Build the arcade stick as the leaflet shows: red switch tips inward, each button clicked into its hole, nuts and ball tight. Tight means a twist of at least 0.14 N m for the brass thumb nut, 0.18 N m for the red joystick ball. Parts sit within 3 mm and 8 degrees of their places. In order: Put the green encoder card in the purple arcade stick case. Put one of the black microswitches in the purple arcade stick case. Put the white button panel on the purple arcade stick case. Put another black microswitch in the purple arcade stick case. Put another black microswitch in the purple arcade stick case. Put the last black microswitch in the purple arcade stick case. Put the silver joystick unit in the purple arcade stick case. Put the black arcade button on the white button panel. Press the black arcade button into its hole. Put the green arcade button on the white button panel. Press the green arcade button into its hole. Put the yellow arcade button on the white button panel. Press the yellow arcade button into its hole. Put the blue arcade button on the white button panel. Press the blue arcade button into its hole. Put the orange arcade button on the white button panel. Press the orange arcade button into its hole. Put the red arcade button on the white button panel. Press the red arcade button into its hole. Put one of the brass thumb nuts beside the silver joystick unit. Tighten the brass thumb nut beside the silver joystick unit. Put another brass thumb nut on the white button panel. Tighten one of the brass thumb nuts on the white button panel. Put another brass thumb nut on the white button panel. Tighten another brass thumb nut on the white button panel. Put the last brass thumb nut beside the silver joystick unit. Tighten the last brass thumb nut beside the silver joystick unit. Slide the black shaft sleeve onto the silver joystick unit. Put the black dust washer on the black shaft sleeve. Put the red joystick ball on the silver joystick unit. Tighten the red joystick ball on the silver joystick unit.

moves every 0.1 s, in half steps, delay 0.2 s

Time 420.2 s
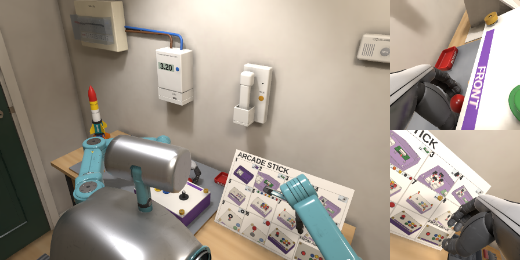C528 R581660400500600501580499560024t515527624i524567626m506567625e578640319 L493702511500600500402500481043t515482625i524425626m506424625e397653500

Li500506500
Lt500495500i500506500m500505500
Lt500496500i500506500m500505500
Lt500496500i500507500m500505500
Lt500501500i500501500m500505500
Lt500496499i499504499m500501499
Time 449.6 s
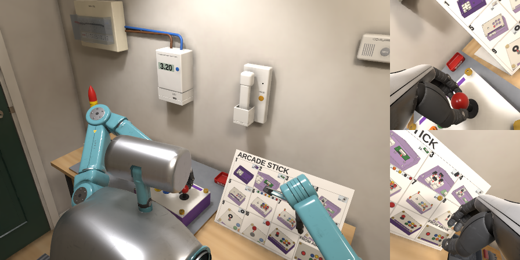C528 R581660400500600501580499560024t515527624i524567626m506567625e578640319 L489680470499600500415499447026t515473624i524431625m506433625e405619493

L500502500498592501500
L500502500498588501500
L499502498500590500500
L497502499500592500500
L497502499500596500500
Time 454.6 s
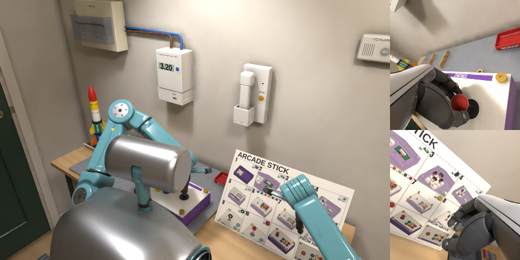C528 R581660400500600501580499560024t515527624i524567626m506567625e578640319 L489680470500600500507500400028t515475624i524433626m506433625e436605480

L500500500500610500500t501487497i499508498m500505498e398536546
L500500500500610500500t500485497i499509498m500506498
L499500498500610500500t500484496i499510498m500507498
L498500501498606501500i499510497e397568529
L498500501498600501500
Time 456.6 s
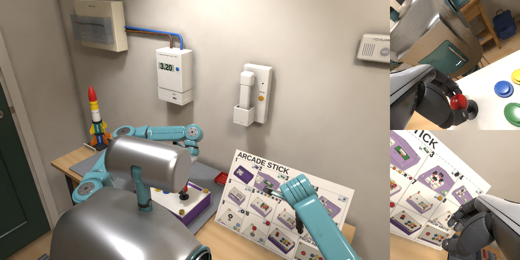C528 R581660400501600500580499560024t515527624i524567626m506567625e578640319 L489680470500600499549500587026t515475624i524433625m506434625e436641499

Li500499500
Lt500501500i500498500m500498500
L498502501500468500500t500501500i500498500m500498500e475492507
L498502501500424500500t500503500i500497500m500497500
L498500501500396500500e412496520
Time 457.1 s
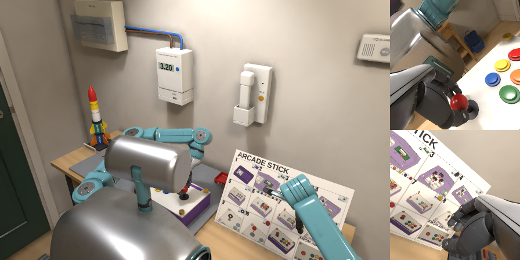C528 R581660400500600501580499560024t515527624i524567626m506567625e578640319 L489680470500600500557500582031t515477624i524430625m506431625e438641498

L500500500500388500500t500503500
L500498500499386498500t500501500m500498500e397494509
L500500500499386498500i500499500
L500500500499386498500t500499500e400484492
L500500500499386498500
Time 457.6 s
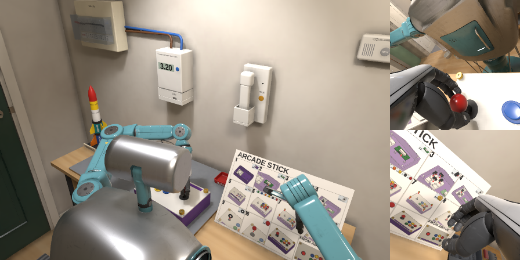C528 R581660400500600501580499560024t515527624i524567626m506567625e578640319 L489680470499600501461499592037t515480624i524428626m506428625e413639501

L500498500501392497500e425468479
L500498500499402498500e445456476
L499498498499410498500
L499500498499412498500
L500500500501412497500e505454482
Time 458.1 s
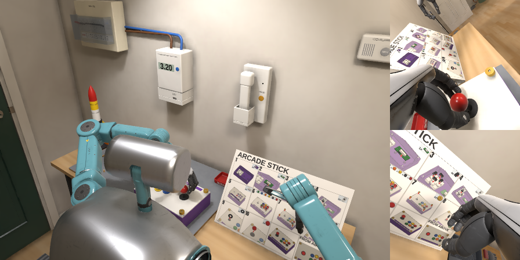C528 R581660400500600501580499560024t515527624i524567626m506567625e578640319 L489680470499600500402499522037t515479624i524427626m506428625e397630496

L500498500500410500500e530458489
L502498499500404500500e556468499
L502498499501396497500
L502500499501392497500
L502500499500388500500e615436463
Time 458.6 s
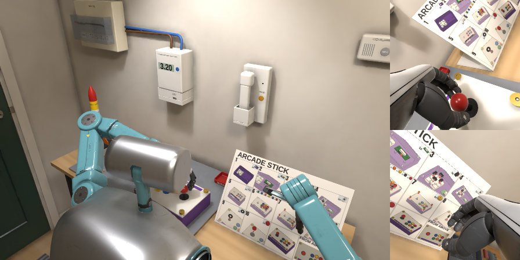C528 R581660400501600500580499560024t515527624i524567626m506567625e578640319 L489680470499600500420499440037t515479624i524427626m506428625e407619493

L502500499500386500500
L500500500500386500500e609458451
L499500498501388502500e597466447
L499500498501404502500
L501500497501446502500
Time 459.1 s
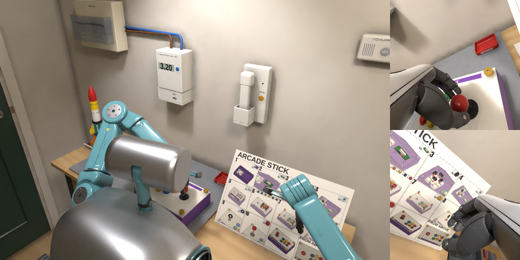C528 R581660400501600500580499560024t515527624i524567626m506567625e578640319 L489680470500600500511500401037t515479624i524427626m506428625e435606482

L500500500e511494491
hold
L500500500
Lt500495500i500505500m500504500
Li500506500
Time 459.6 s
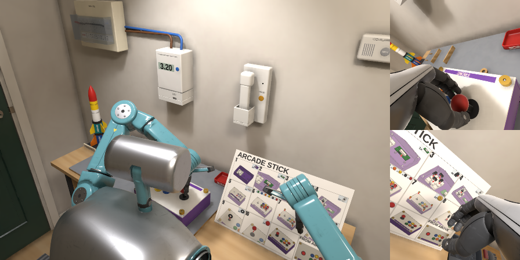C528 R581660400500600501580499560024t515527624i524567626m506567625e578640319 L489680470500600500534500406036t515479624i524427626m506428625e440605479

Lt500495500i500506500m500504500
Lt500501500i500506500m500504500
Li500501500m500505500
Lt501497499i500503499m500501500
Lt501485497i499506498m500503499
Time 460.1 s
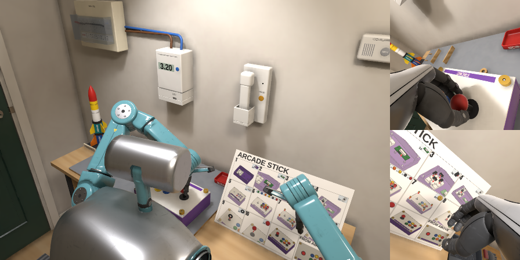C528 R581660400500600501580499560024t515527624i524567626m506567625e578640319 L489680470499600500534500406029t515478625i524433626m506433625e440605479

Lt502478494i498510497m500506497
L500500500499516498500t502480495m500507497
L500500500499554498500i498511497m500508497
L498500501500584500500
L500500500500598500500t501480495e420518536
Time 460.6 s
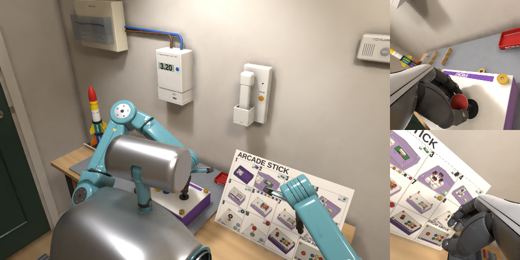C528 R581660400500600501580499560024t515527624i524567626m506567625e578640319 L489680470500600500517500402026t515474624i524434625m506433625e437605481

L500500500500600500500t501478494i498513497m499509497
L500500500500600500500t501475492i498514496m499510496
L498500501498600501500t502474492m500511496e396556538
L498500501498600501500
L500500500500598500500
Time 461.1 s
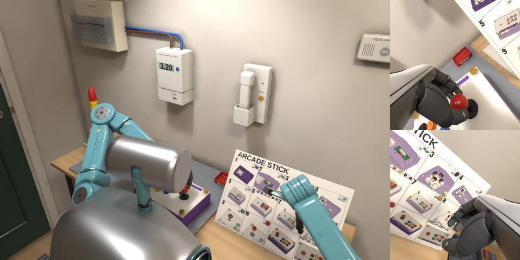C528 R581660400500600501580499560024t515527624i524567626m506567625e578640319 L489680470500600500432500426025t515474624i524434626m506434625e412615491

L500502500500596500500e430556514
L500502500498592501500
L500502500498590501500
L500502500498590501500e495564522
L498502501498596501500e522570525
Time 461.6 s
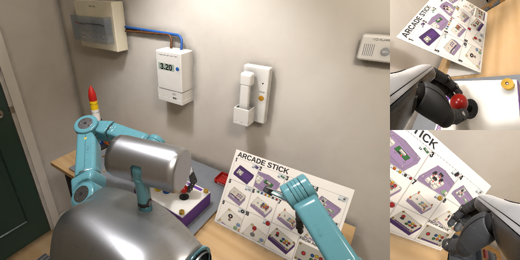C528 R581660400500600501580499560024t515527624i524567626m506567625e578640319 L489680470500600501401500513025t516474624i524433626m506433625e397629495

L498502501498598501500t500475491i498515495
L500502500498590501500
L499502498500580500500
L499500498501574502500e559510509
L499500498501572502500
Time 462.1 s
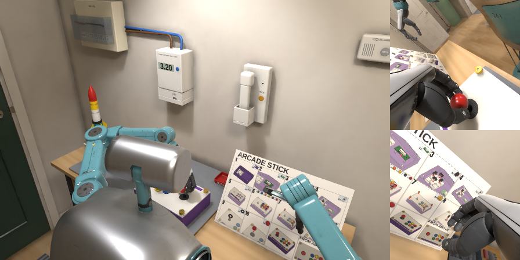C528 R581660400500600500580499560024t515527624i524567626m506567625e578640319 L489680470501600500440500580025t518474624i524433626m506434625e406642501

L499500498501572502500
L497502499501570502500t494475491m500509496e564504500
L497500499501548502500
hold
Lt490474491m500507497
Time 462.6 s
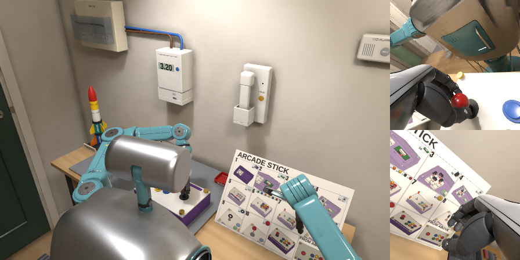C528 R581660400500600500580499560024t515527624i524567626m506567625e578640319 L489680470500600499488501599024t522474624i524434626m506436624e421643501

hold
Lt495480494i499512497m501505498
Lt496492498i500504499m501502499
Lt500501500i500499500m501500500
Li500499500m500499500
Lt499501500i500498500m500498500
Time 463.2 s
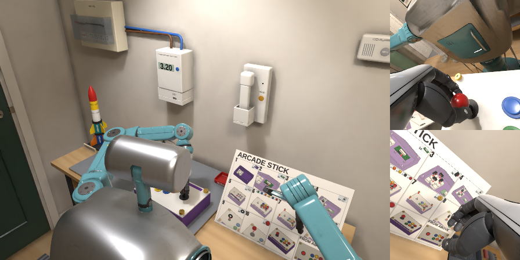C528 R581660400500600500580499560024t515527624i524567626m506567625e578640319 L489680470500600499489501599026t522475624i524433626m505436624e421643501

Lt499501500i500497500m500497500
Lt498504500i500495500m500495500
Lt495504500m500494501
Lt495502500m501495501
Lt495500500
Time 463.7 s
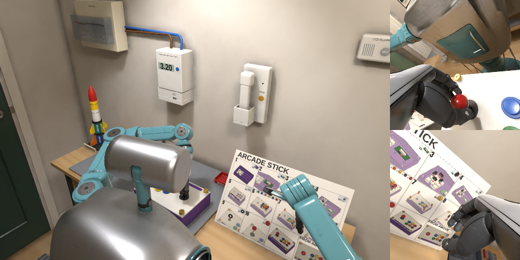C528 R581660400500600501580499560024t515527624i524567626m506567625e578640319 L489680470500600500489500599034t521479625i524428626m505431624e421643501

L500498500t497499500
L500476500
L498452501
L481442515500494500500
L457446535500486500500e451478498
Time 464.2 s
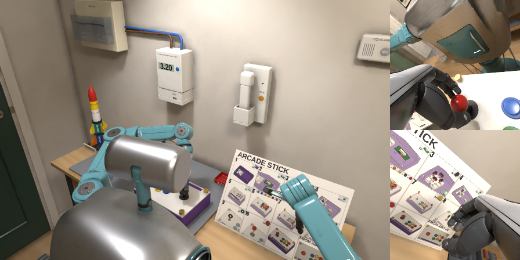C528 R581660400500600501580499560024t515527624i524567626m506567625e578640319 L489675470500600500489500599037t516480625i524427626m506427625e422641501

L435464556500478500500e422490498
L424486565500472500500e408506495
L417498568500472500500e401514490
L415504569501472502500e410518486
L417508568501472502500e417516481
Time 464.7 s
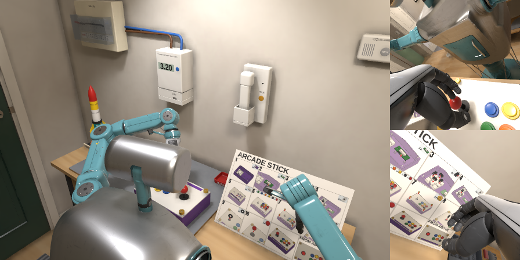C528 R581660400500600501580499560024t515527624i524567626m506567625e578640319 L474667482501600500472500596037t516480625i524427626m506427625e402640500

L419510567500470500500
L417512568500472500500
L417514568501472502500
L423516563501474502500
L431520557501476502500
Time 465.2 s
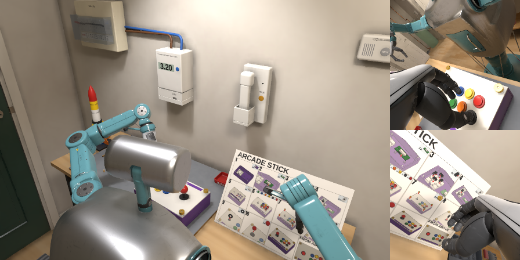C528 R581660400500600501580499560024t515527624i524567626m506567625e578640319 L451669501501600500448500585037t516479625i524427626m506427625e381645493

L448522545501482502500
L462522532501488502500
L481512515500494500500
L494504505
hold
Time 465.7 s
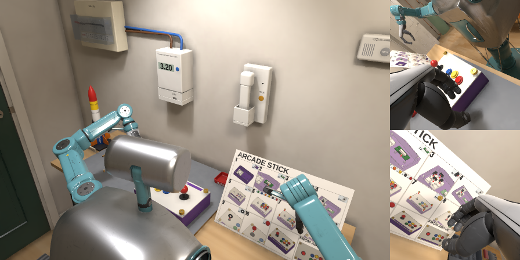C528 R581660400500600501580499560024t515527624i524567626m506567625e578640319 L437675513500600500434500575037t516480625i524427626m506427625e374649489

hold
hold
hold
hold
hold
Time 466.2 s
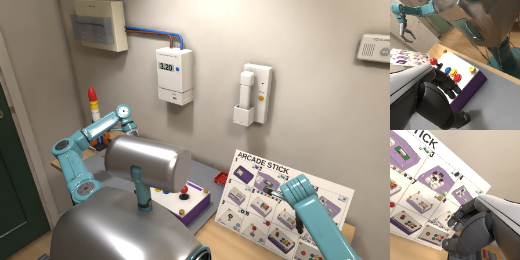C528 R581660400500600501580499560024t515527624i524567626m506567625e578640319 L436675513500600500434500575037t516480625i524427626m506427625e374649489

hold
hold
hold
hold
hold
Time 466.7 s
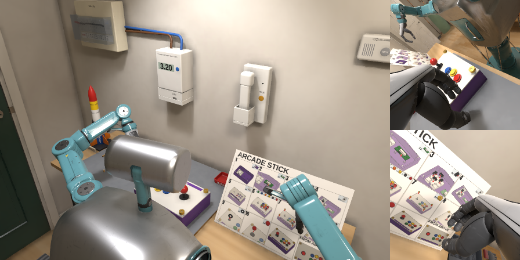C528 R581660400500600501580499560024t515527624i524567626m506567625e578640319 L436675513500600500434500575037t516480625i524427626m506427625e374649489

done
